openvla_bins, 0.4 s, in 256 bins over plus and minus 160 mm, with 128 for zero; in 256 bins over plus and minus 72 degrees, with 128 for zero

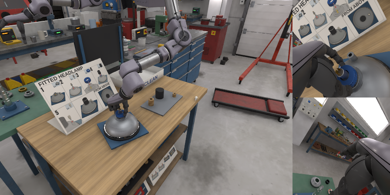R -679 -300 865, -39 86 34, -83 -17 -54, 96, tips 15 -12 123, 26 105 124, 5 106 125, -16 106 122, -40 102 103. L -135 75 870, 1 85 53, 88 24 -40, 28, tips 15 -16 125, 23 -73 126, 5 -45 62, -12 -43 56, -28 -40 51. Base. Camera 649, -1 -84 -54

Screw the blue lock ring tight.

128 128 128 128 128 128 255 128 128 128 128 128 128 128 128 128 128 128 128 128 128 128 127 127 129 129 166 153 35 128 128 128 128 128 128 128 128 128 128 128 128 128 128 128 128 128 128
